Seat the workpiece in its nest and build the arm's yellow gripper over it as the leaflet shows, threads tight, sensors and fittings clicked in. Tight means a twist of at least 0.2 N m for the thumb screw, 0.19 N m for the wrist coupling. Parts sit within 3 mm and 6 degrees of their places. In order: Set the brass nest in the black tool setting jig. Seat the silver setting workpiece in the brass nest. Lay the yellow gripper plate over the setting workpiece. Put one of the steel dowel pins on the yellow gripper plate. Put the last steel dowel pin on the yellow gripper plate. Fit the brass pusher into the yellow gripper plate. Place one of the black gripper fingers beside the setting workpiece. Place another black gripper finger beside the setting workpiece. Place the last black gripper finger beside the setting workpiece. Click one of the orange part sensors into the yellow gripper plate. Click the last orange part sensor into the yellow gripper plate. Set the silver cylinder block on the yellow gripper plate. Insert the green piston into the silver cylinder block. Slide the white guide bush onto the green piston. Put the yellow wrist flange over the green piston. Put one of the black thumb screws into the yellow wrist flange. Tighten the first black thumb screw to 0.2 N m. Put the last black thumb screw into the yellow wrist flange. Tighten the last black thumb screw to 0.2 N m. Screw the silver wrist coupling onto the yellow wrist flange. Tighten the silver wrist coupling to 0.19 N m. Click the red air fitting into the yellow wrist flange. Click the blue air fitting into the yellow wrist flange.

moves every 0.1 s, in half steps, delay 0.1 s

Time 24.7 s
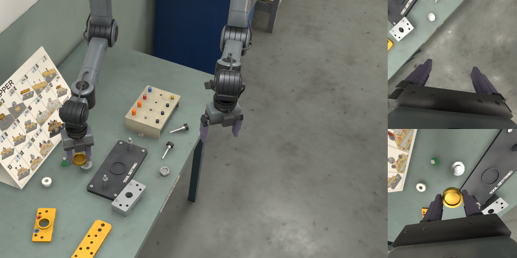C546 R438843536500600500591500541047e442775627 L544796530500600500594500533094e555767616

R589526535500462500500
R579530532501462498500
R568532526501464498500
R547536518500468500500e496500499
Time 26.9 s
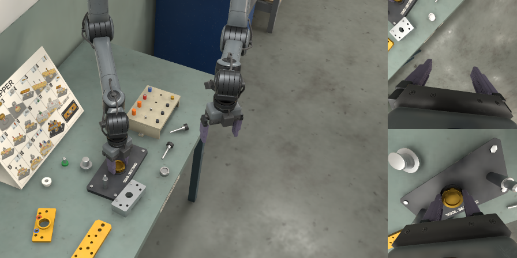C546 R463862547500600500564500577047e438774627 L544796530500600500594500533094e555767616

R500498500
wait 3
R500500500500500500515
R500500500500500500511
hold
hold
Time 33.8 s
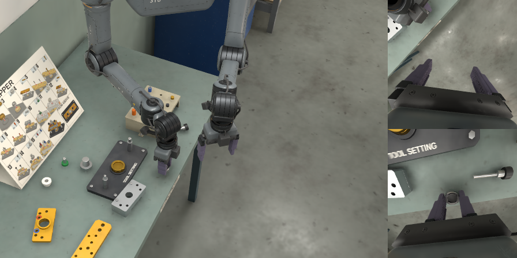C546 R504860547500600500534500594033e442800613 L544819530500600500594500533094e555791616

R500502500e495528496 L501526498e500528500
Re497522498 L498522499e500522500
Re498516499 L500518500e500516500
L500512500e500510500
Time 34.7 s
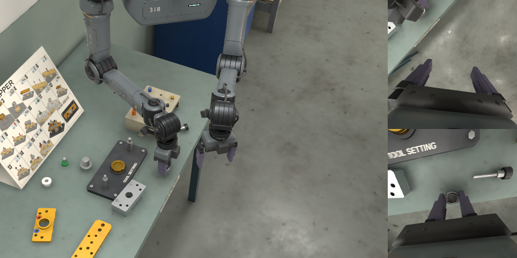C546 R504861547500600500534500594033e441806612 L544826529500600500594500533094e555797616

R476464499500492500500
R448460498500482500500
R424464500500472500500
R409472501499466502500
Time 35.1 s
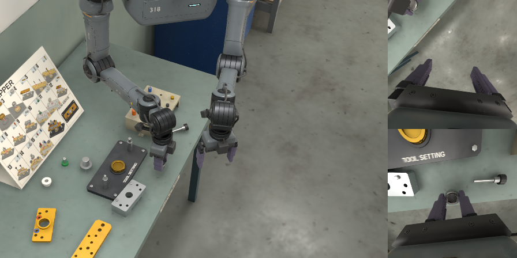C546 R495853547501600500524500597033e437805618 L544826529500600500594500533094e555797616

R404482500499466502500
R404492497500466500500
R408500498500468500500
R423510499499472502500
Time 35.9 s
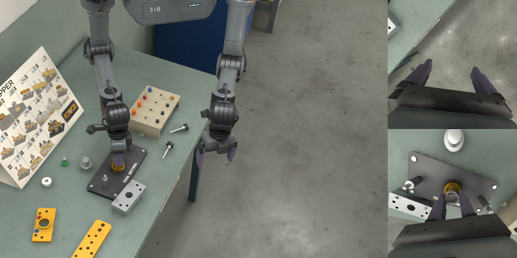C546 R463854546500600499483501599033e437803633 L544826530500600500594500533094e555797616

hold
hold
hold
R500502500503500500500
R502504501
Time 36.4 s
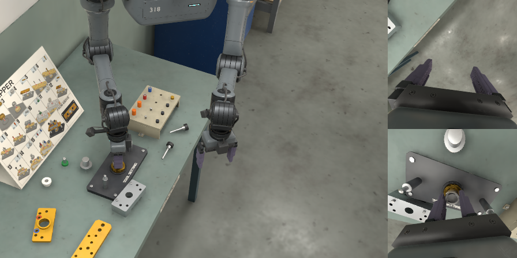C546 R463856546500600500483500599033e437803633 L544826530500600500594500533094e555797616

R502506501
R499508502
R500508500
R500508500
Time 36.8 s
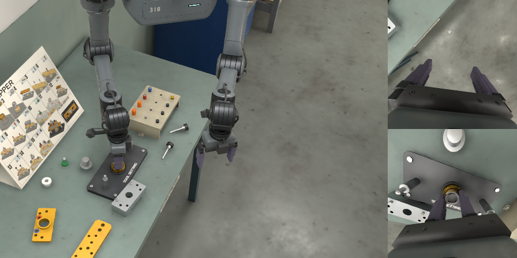C546 R463857547500600501483499599033e437803633 L544826530500600500594500533094e555797616

R500508500
R500508500
R500506500
hold
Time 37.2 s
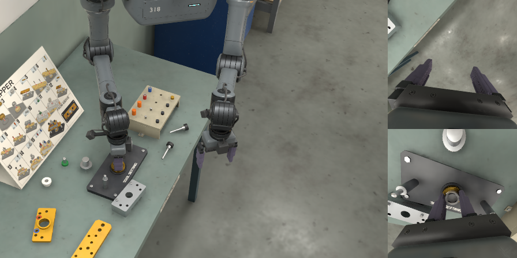C546 R463859547500600501483499599033e437803633 L544826530500600500594500533094e555797616

hold
R500500500
hold
hold
hold
R500500500500500500515
R500500500500500500511
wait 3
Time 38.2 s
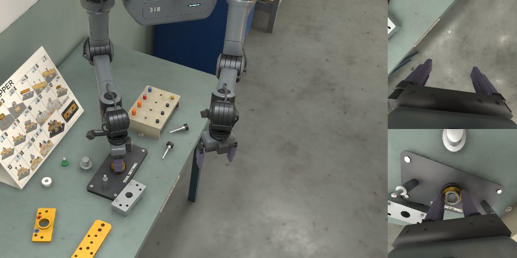C546 R463859547500600500483500599044e437803633 L544826530500600500594500533094e555797616

hold
R500492500
R500474497
R498456486500496500500
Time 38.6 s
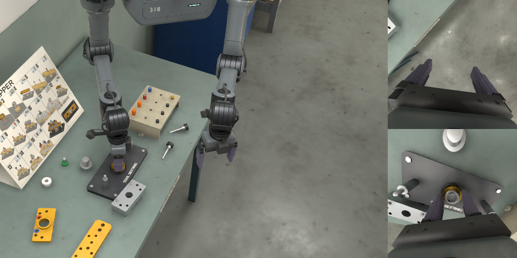C546 R463856546500600500483500599044e437803633 L544826530500600500594500533094e555797616

R493440462500484500500
R490438437500474500532
R487454418500468500500
R485472408500466500500
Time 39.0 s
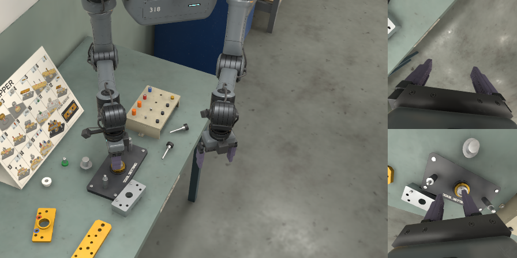C546 R461844534500600500466500594044e444805621 L544826529500600500594500533094e555797616

R481482403500466500500
R481490400499466502500
R482498398499466502500
R484502399500466500500
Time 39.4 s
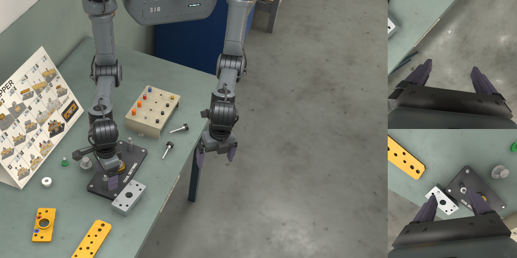C546 R457842512500600501442499582076e448804599 L544826529500600500594500533094e555797616

R484506399498464499500
R482512398497464500500
R482518401497466500500
R481522403497466500500
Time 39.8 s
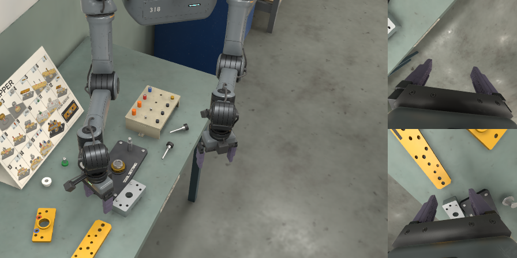C546 R454845489500600501422500563076e447798578 L544826530500600500594500533094e555797616

R483526404497466500500
R485532411498468499500
R489536426498472499500
R490534447497478500500
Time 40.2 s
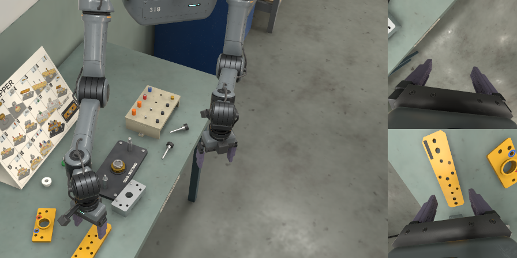C546 R451851469501600501409500542076e442785557 L544826529500600500594500533094e555797616

R493532470497488500500
R495528486
R498516496
R500504500500500500500
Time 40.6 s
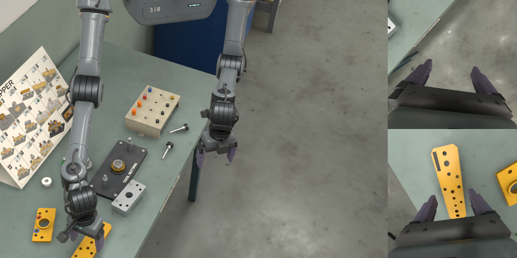C546 R449857465501600500407501536076e440779551 L544826530500600500594500533094e555797616

hold
hold
R500518500
R502534501
R502532501
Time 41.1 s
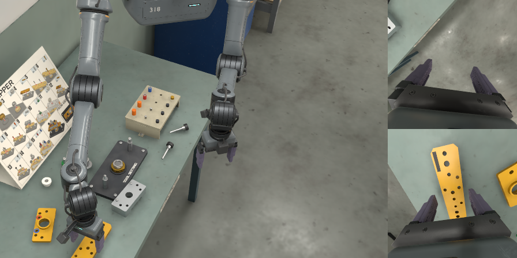C546 R450859465501600500407501536076e440778550 L544826530500600500594500533094e555797616

R502524501
R500516500
R500514500
R500514500
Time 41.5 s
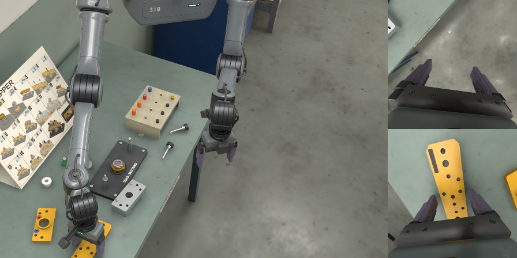C546 R450864465501600500407501536076e441776548 L544826529500600500594500533094e555797616

R500512500
hold
hold
R500500500499500502460
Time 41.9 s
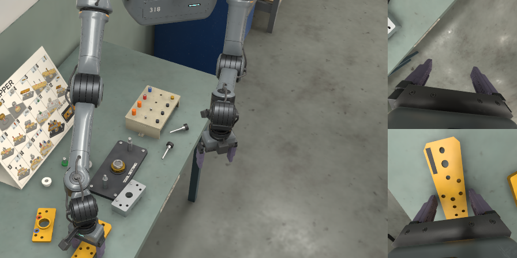C546 R450866465501600500407501536076e441775547 L544826529500600500594500533094e555797616

R500502500500500500460
R500502500500500500460
R498498499500500500460
R500500500500500500460
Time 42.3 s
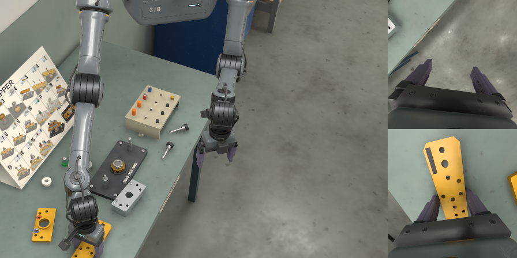C546 R450866465500600500407500537057e441775547 L544826529500600500594500533094e555797616

R500500500500500500490
R500500500500500500490
R500500500500500500490
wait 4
R501488498
R500478500
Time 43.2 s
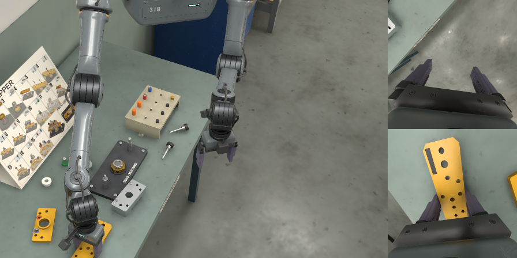C546 R450866465500600500407500536058e441775548 L544826530500600500594500533094e555797616

R501480498
R500490497
hold
hold
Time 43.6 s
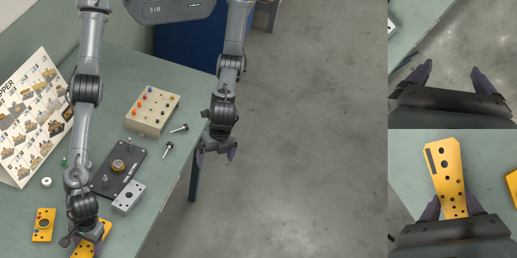C546 R450863465500600500407500536058e440777549 L544826530500600500594500533094e555797616

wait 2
R500494500 L500496500
R500484500e504492505 L500486500e500486500
R501470498e506472502 L500472500e500470500
R501454496e502462501 L500460497e500460500
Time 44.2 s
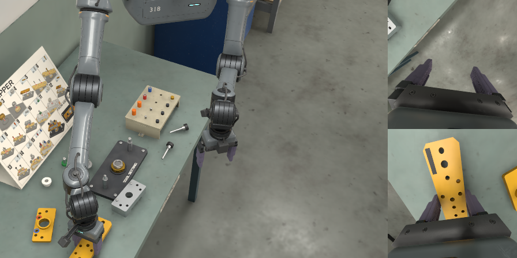C546 R450861466500600500407500537058e441774550 L544824530500600500594500533094e555793616

R500446497e499464504 L500450497e500458497
R500450500e499464504 L500450500e500458497
R500456500e500462500 L500458500e500460500
R500460500e500460500 L500462500e500460500
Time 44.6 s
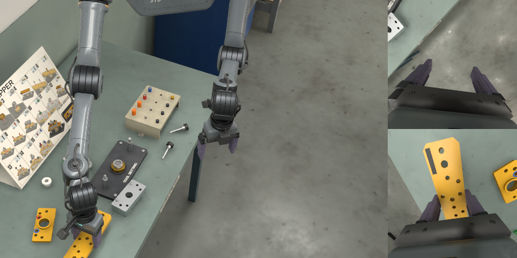C546 R450850465500600500407500536058e440766550 L544813530500600500594500533094e555784615

R498458499e500460500 L500460500e500460500
R500458500e500460500 L500462500e500460500
R500458500e500460500 L500460500e500460500
R500458500e500458500 L500460500e500460500
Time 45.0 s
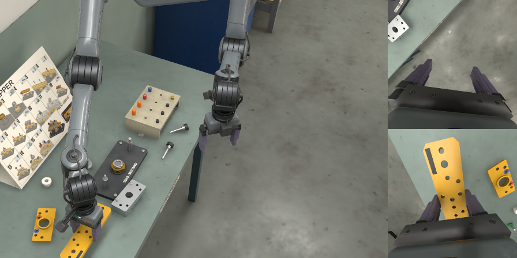C546 R450841466500600500407500536058e440757550 L544804530500600500594500533094e555775615

R500458497e501458498 L500460497e500460500
R500466497e501456496 L501468498e499462502
R501480498e502464494 L500482500e500472503
hold
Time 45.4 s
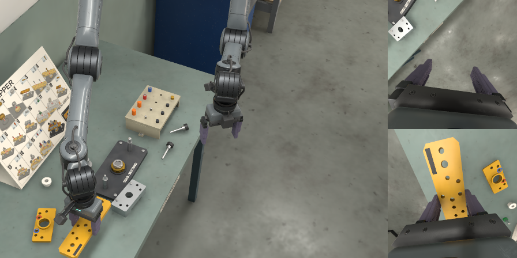C546 R450834465500600500407500537058e441748549 L544796529500600500594500533094e555767616

R500496500 L500500500
hold
hold
hold
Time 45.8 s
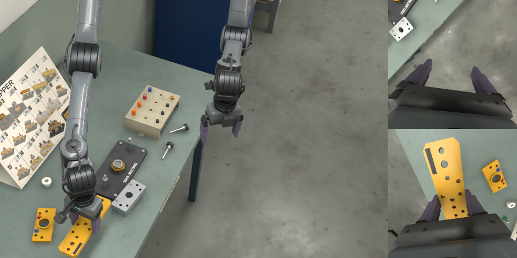C546 R450834466500600500407500537058e441748550 L544796530500600500594500533094e555767616

B499503496
B496514482
B491529465
B488539453
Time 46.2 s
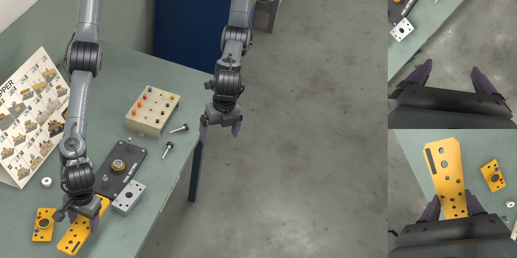C546 R446833469500600500408500540058e441748556 L543796530500600500595500530094e559767616

B488540451
B491533459
B495519477
hold
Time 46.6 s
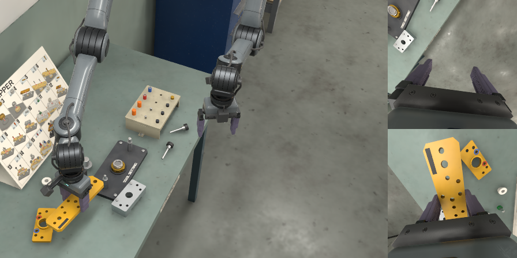C546 R438834488500600500415500552058e443748572 L542796535500600500599500517094e568767617

hold
hold
hold
hold
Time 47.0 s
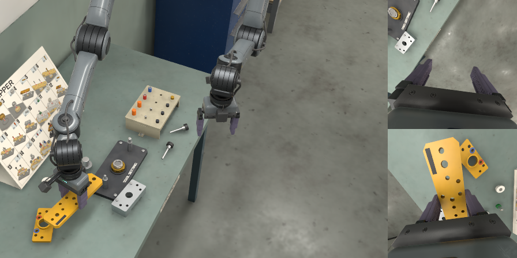C546 R438833487500600500415500552058e443748572 L541796534500600500599500517094e567767617

hold
R506484512500498500500
R514472531500496500500
R525478559500494500500
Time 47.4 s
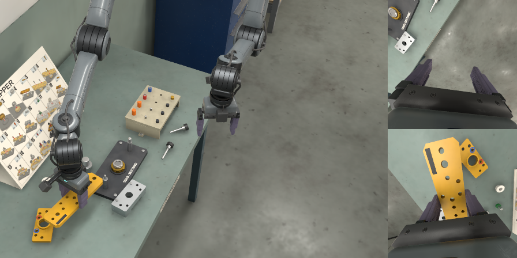C546 R439831489500600499414500551058e444754578 L541796534500600500599500517094e567767617

R533484578500494500500
R539492590503492500500
R540498593503492500500
R538504592500492500500
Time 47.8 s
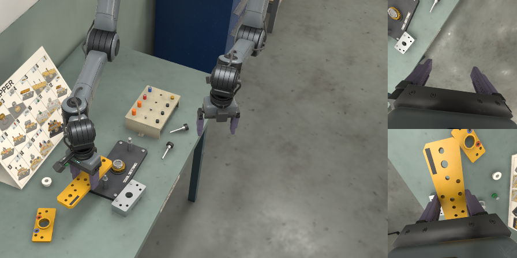C546 R446828507500600500411500546058e450768598 L541796535500600500599500517094e567767617

R540510593500490500500
R541514591503492500500
R541520589503492500500
R540526586501492498500
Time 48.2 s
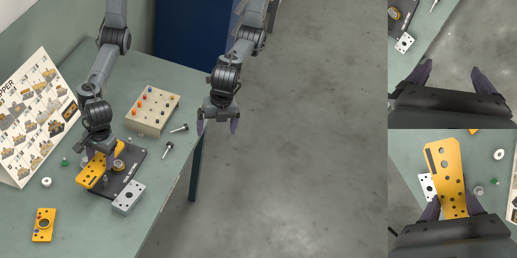C546 R455831528500600500409500540058e456774618 L541796535500600500599500517094e567767617

R537534583501492498500
R529540567500492500500
R520544546500494500500
R510538523
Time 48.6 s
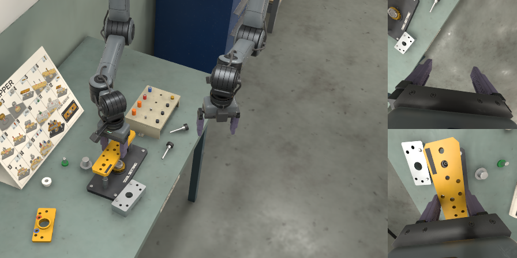C546 R462839544500600500406500535058e453776632 L541796535500600500599500517094e567767617

R504530508
R500514500
hold
hold
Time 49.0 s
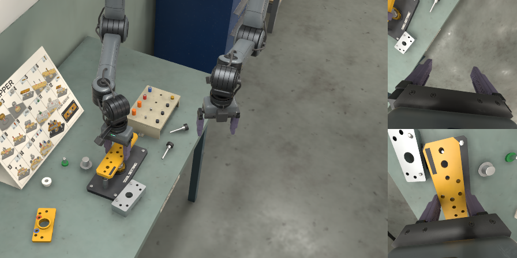C546 R463845546500600500406500534058e451776632 L541796534500600500599500517094e567767617

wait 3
R501498498
hold
R500498497
hold
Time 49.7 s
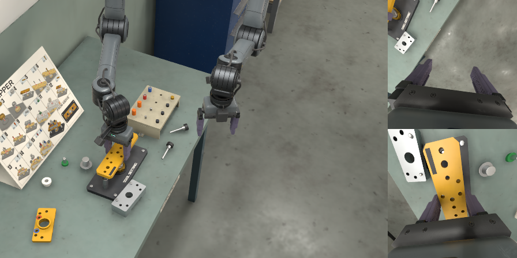C546 R463845546500600500406500534058e451776632 L541796534500600500599500517094e567767617

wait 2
R500498500
R500500500
R500504500
R500506500
